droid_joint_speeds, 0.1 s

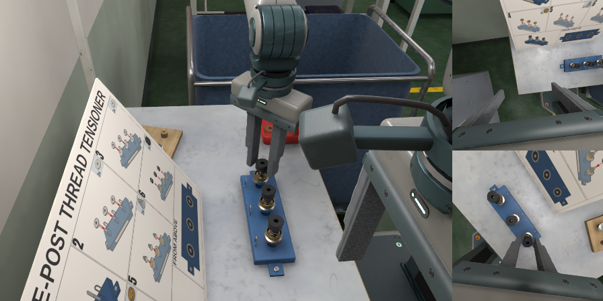R joints 100 13 -102 105 -83 78 -134, 522 27 75, 0 0 -100, 71 -71 0, 35. L joints -26 127 30 111 120 -77 36, 505 404 245, 0 0 -100, 0 -100 0, 128. Torso joints 669. Base. Camera 656 531 555, -9 -75 -66, -99 10 2

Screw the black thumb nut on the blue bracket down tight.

[0.09, -0.02, -0.11, -0.03, 0.08, -0.10, 1.77, 1.00, 0.00, 0.00, 0.00, 0.00, 0.00, 0.00, 0.00, 0.00, 0.000, 0.000, 0.000, 0.00]
